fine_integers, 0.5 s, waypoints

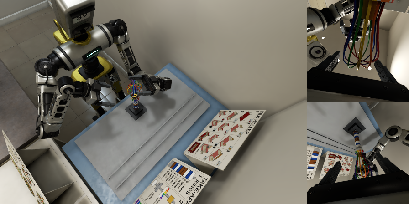R 346 -85 279, 35 62 -70, -87 50 0, 100. L 409 33 315, -34 -83 43, 94 -33 11, 100. Base. Camera 734 -232 984, -26 35 -90, 72 69 6
34637,-8454,27926,-12090,20830,5034,9970,40870,3350,31542,11064,6489,-16176,10017,0,0,0

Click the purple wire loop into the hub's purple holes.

34635,-8453,27931,-12091,20827,5032,9970,42382,9441,33215,11058,6496,-16177,10017,13,-4,-1
